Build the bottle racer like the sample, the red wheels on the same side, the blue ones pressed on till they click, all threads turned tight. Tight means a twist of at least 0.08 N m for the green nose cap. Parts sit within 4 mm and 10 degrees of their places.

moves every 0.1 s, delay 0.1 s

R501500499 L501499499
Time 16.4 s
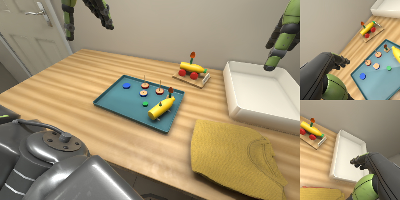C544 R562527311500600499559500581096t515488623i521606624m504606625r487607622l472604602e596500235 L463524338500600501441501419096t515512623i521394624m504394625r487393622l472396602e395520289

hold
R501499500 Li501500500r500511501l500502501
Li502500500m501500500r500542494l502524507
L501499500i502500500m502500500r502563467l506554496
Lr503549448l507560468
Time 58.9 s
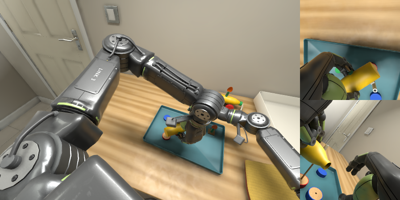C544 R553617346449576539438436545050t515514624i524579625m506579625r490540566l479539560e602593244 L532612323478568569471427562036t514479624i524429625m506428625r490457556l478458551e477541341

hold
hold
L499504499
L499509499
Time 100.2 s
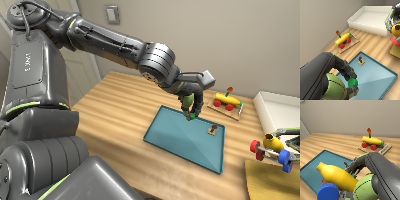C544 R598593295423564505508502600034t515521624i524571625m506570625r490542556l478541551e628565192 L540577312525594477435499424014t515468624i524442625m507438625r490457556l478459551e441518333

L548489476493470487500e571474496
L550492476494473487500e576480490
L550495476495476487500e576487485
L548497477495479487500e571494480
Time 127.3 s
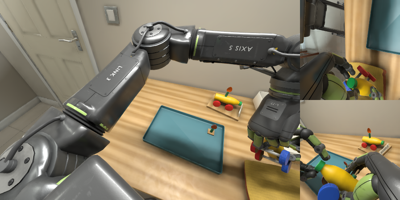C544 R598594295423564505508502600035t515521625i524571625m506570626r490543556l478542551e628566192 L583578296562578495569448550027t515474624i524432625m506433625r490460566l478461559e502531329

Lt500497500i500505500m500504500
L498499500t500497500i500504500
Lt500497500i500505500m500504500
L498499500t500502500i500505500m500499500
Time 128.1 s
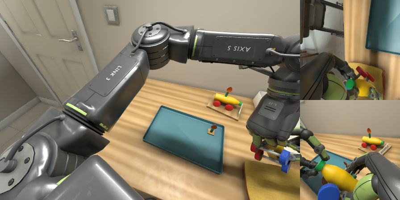C544 R598594295423564505508502600035t515521625i524571625m506570626r490543556l478542551e628566192 L583578297563578495570446547018t515473624i524444626m506435625r490460566l478461559e501531329

L499498499521526499500t500496500i500502499m500501500
L499499499509511499500t501487497i499505497m500506498r500500498l501499498
Lt501479494i498508496m500510497r500500497
Lt501485496i498506498m500507498r500500497l501500497
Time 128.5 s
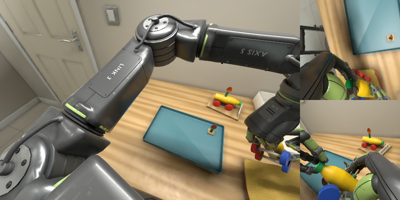C544 R597594295423564505508502600035t513521625i524570625m506570626r490543556l478542551e627566193 L583578297562578495578438511009t516467623i523450624m506437625r490460564l479460558e504527325

Lm499509497r500500497l500500498
Lt500488496i499503499m499511495r500500497l500500498
Lt499487496i500504499m499512496r500500497l500500498
L498498499498498500500t500493498i500502499m500506498r500500499
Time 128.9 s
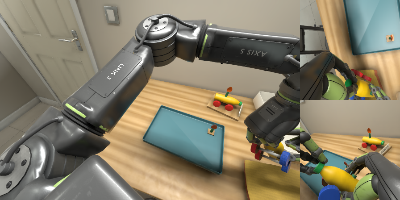C544 R598594295423564505508502600034t513521625i524570625m506571626r490543556l478542551e628566192 L583578297562578495578439512006t517465623i522452623m506437625r490460561l479460555e505527325

Rt505529491m500486495 L498498499495493501500t500499500i500499500m501500500r500500501l500500501
L498499500490487501500t500502500i500496500m500498500r500500502
L498499501483479501500t500504500i500495501m500496500
L497498501478473502500t500509500i501485501m500491499r500500502l500500501
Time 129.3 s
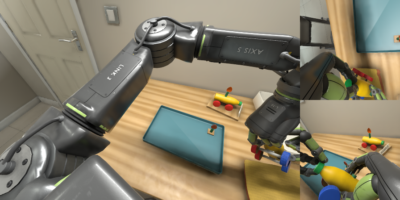C544 R598594295423564505508502600034t513521624i524570625m507571626r490543556l478542551e627566193 L583578297562578495574443536011t516468624i522449623m506434626r491460562l479460556e503530328

L496498501477471502500t499516501i501476501m500484500r500500502l500500502
L497498501482476501500t499512501i500474501m500490500r500500502
L498499500491488501500t499507500i500486501m500497500r500500502l500500502
hold
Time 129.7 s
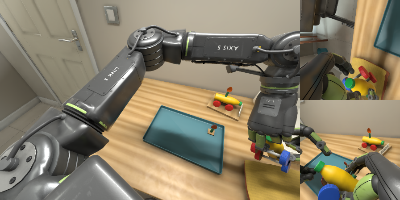C544 R598594295423564505508502600034t514521624i524570625m507570626r490543556l478542551e628566192 L582577297562578496557459571045t515482624i523422625m506422625r491460564l478461558e498535332

Rt505529491i498486496 Lt500501500r499500502
Ll501500501
Lt500501500
hold
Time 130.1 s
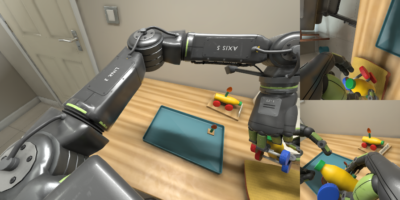C544 R598594295423564505508502600034t516521624i524571625m507570626r490543556l478542551e627566192 L582578297562579495558459571046t515483624i523422625m506423625r490460566l479461559e498535332

hold
hold
L499498498
L499498496
L499498496
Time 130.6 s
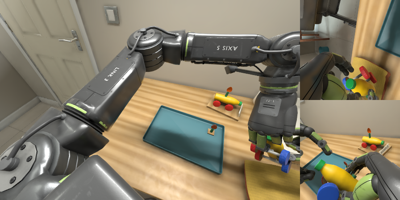C544 R598594295423564505508502600034t516521624i524571625m507570626r490543556l478542551e628566192 L582577297562579495558459570047t515484624i523422625m506423625r490460566l479461559e498535332

L499498496
hold
hold
hold
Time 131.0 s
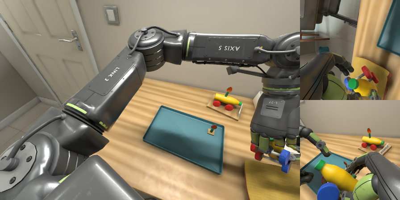C544 R598594295423564505508502600034t516521624i524571625m507570626r490543556l478542551e628566192 L583577295562579495558459570047t515484624i523422625m506423625r490460566l479461559e499534332

hold
hold
hold
L498499501
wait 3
L500500500t500495500i500505500m500505500
L501501501
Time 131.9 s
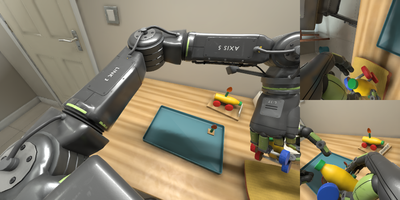C544 R598594295423564505508502600034t516521624i524571625m507570626r490543556l478542551e628566192 L582577296562578495558459570047t515484624i523422625m506423625r490460566l479461559e498534332

Li500505500m500505500
L499499500t500496500i500505500m500505500
Li500505500m500505500
Lt500496500i500505500m500505500
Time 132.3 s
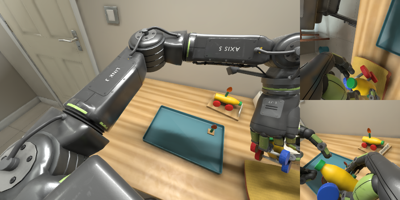C544 R598594295423564505508502600034t516521624i524571625m507570626r490543556l478542551e627566192 L583578296562579495558459570033t515478624i523430625m506430625r490460566l479461559e499535331

Rt502529491 Lt500496500i500505500m500505500
Lt500496500i500505500m500505500
Lt500496500i500505500m500505500
Lt499496500i500505500m500505500
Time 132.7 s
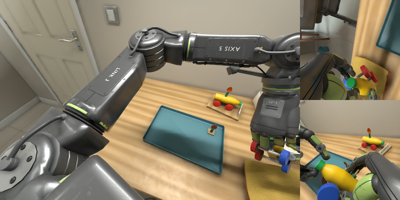C544 R598594295423564505508502600034t515521624i524571625m507570626r490543556l478542551e628566192 L583578296562579495558459570024t516474624i523435625m506436625r490460566l479461559e499535331

Lt499496500i500505500m500501500
L499499500501502499500t499500500i500505500m500499500
L499499500509511499500t500501500i500506500
L499499500515520499500t501493499i500503499m500505499r500500499
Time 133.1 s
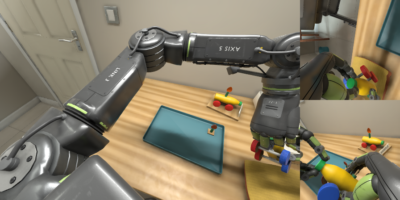C544 R598594295423564505508502600034t515521624i524571625m507570626r490543556l478542551e628566192 L583578296562578495560457568018t515472625i524441626m506437626r490460566l479461559e500534330

L499499499512515499500t502483496i499505498m500509497r500500497l500500498
Lt501484495
R498499500 Lt500484495i499505497m499509496r500500497l501500497
Lt499484495i499506497m499510496r500500497
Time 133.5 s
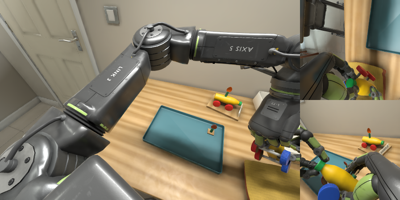C544 R598594295423564505508502600034t515521624i524571625m507570626r490543556l478542551e627566193 L583578296562578495569448550013t517469624i523443625m506438626r490460564l479461558e502532329

Lr500500497l501499498
Lt499483494m500510495r500500497l500500498
L499498500505507499500i499506498m500511495r500500497l500500498
L499498500518523498500t499482494r500499497l500500498e510485487
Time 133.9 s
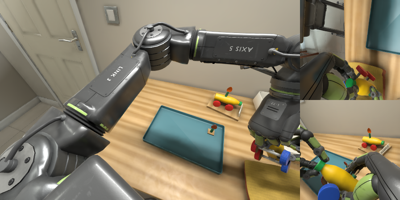C544 R598594295423564505508502600034t515521624i524571625m507570626r490543556l478542551e628566192 L583578296562578495570448549013t517468624i524444625m506438626r490460560l479460555e503531328

L499497500523530498500l500499498
L499497499515518499500t498481493i498506497m500513494r500499498l500499498
L498498500505505500500t496484494i499504498m500512495r500499498
L498499501t495483493i499505498m500513494l500499499
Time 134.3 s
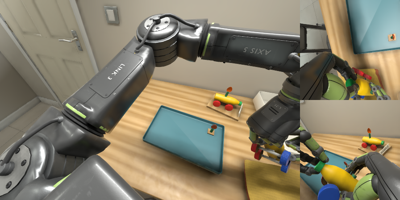C544 R597593295423564505508502600034t515521624i524570625m507570626r490543556l478542551e627566193 L584577296561579495579439512009t519466624i523445624m506438625r490459557l478459552e506526324

Lt495481493i499506498m500514494r500499499l500499499
Lt494481493r500498499
hold
Rt505529491 L499498499505507499500
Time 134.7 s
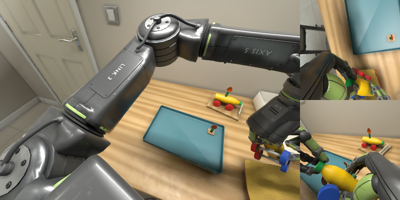C544 R598594295423564505508502600034t515521624i524570625m507570626r490543556l478542551e627566192 L584577296561579495579440513009t519466624i523446624m506438625r490458556l478458551e506526324

L499497500512516499500
L498498499512516499500t494480493m499516493
L498498499506508499500i500501500m499517492
hold
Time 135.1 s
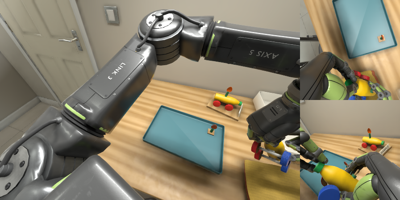C544 R597594295423564505508502600034t514521624i524570625m507570626r490543556l478542551e627566192 L584577297561579495579439492005t518464623i522450622m506438626r490457556l478458551e507524322

Lt493484493i499504499
Lt502482492i499506498m499513495
Rt510530491i498489497 Lt503487494i498508497
hold
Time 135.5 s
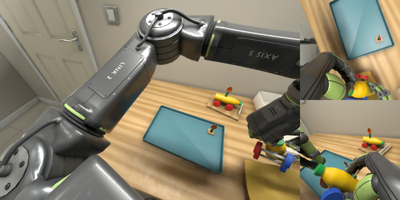C544 R598594294423564505508502600034t511520624i524568625m507570626r490543556l478542551e627566192 L584577297561579495578439490000t514456621i523449623m506448622r490457556l478458551e506524322

Rt511530491 L499499498500500500500t502493497i499503499m499502499r500500501l501501501
Lt501506501i501493501m500492502r500503503l501502504
L498499498t500518503i502484501m500484502r500502506l500501505
Rt512530491 Lt499520503i502484501m501485502r500501508l500502507
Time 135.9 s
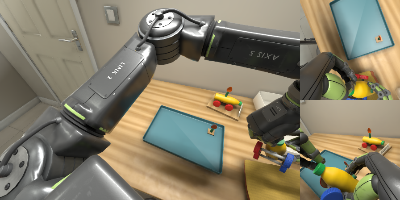C544 R598594294423564505508502600034t512520624i524569625m507570626r490543556l478542551e627566192 L584577297561579495578439490000t517457621i523445624m506443623r490459558l479460553e506524322

Lt497519503i500489501m500491501r500500506
Lt496515502r500500504
Lt495512501
hold
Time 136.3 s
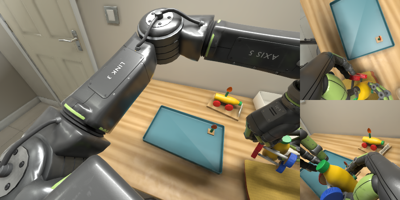C544 R598594294423564505508502600035t514520624i524568624m507570626r490543556l478542551e627566192 L583577297561579495578439490028t518474624i524431625m506431625r490460565l478461559e506524322

Lt494507501
Lt494505501
Lt493504501
Lt493502500
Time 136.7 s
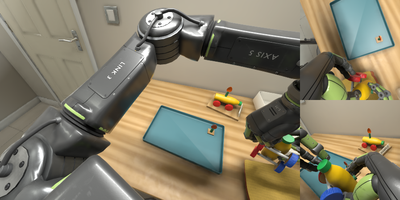C544 R598594294423563505508501600035t514519625i524568624m507570626r490543556l478542551e627566192 L583577297561579495578439490034t517479625i524431625m506431625r490460566l478461559e506524322

Lt495498500i500504500m500503500
L499500498t498493499i500505500m500504500
L498501498t498493499i500506500m500504500
Lt498494500i500506500m500504501
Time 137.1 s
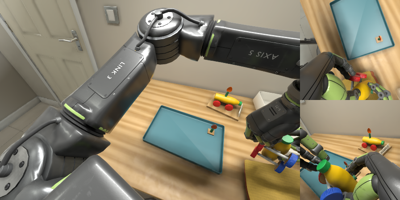C544 R598594294423563505508501600035t514519625i524568624m507570626r490543556l478542551e627566192 L583577297561579495578439490024t517473624i524435626m506434625r490460566l478461559e506524322

Li500506500m500504500
Lt497498500i500506500m500505500
Lt497496500i500506500m500505500
Lt497496500i500506500m500505500
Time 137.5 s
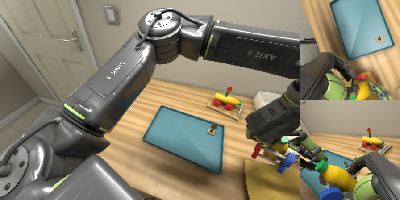C544 R598594294423564505508502600035t515519625i524568625m507569625r490543556l478542551e627566192 L583577297561579495578439490013t518468624i524441626m506439625r490460566l478461559e506524323

L499500498501502500500t497497500i500506500m500505500
L499500498511515499500t497496500i500505500m500505500
L499499498523530498500t496497500m500505500
L499499497520526499500t496497500m500504500
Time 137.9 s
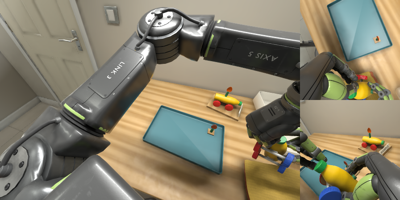C544 R598594294423564505508502600035t515519625i524568625m507569625r490543556l478542551e627566192 L583577297561579495577439479000t519462624i524448626m506445626r490460566l478461559e506523322

Rt511531491i498490498m498487495 L498499497509511500500t496497500
L498500498502503500500t496499500i499503499m500502499
Lt497492497i498507497m500505497r500500498l501499499
L499500498t497485493i497511495m499508495r500500497l501500497
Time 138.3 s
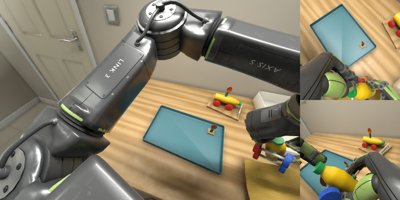C544 R597594294423564505507501600035t515519625i523568625m507569625r490543556l478542551e627566193 L583577297561579496568445452000t520458624i524447626m506449625r490460566l478461559e507520320

Lt498479490i495517493m499510495l501500497
L498499497r500500497l501500497
L495495497r500500497
Rt504531490i499488497m499489496 L493492499i495513494l500500498
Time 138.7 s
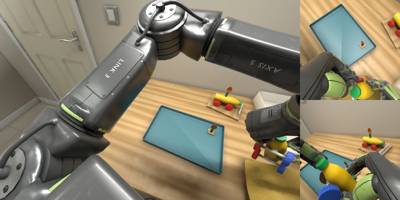C544 R598594294423564505508501600034t520520625i523570625m506568625r490543556l478542551e627566192 L583577297561579496568445451000t517453622i525449626m506456622r491460563l479461556e507520320

Rt497529491i499485496 L492491501t501485493i495514494m500502498r499500497l500500498
L493492501t501483492i494515494m500503498l500500498
Rt495528492 Lm499504498r500499497l500499498
L498498500t500490496i495506497m499501500r500499498
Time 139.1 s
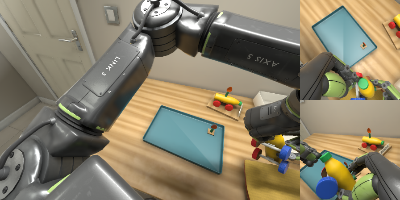C544 R598594295423564505508502600033t523522624i522572625m505568625r490543556l478542551e628566193 L581574296561579495568445451000t517453622i527452625m506456622r490460559l479461553e505518320

Rt495528491 Lt501488495i495507496m500502499r500499499l500499499
Lt502486494i496509496m501503499r500498499l500499499
Lt502485493i496511495m500504498r500499499l500499499
L498499500499498500500t500490494i497509496m499501499
